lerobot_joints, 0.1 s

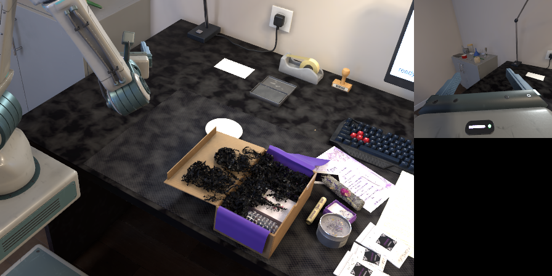R joints 63 9 7 143 77 90 30, 379 -88 1070, 70 71 -9, 71 -70 -4, 106. Torso joints 461. Camera -385 -769 1645, 67 37 -64, 53 -84 7
{"j1.pos": 62.9, "j2.pos": 9.2, "j3.pos": 6.7, "j4.pos": 142.9, "j5.pos": 76.9, "j6.pos": 90.2, "j7.pos": 29.9, "grip.pos": 96, "t1.pos": 461.2}

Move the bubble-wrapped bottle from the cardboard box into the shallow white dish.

{"j1.pos": 64.1, "j2.pos": 8.8, "j3.pos": 4.5, "j4.pos": 143.5, "j5.pos": 79.8, "j6.pos": 86.4, "j7.pos": 33.3, "grip.pos": 94, "t1.pos": 461.2}
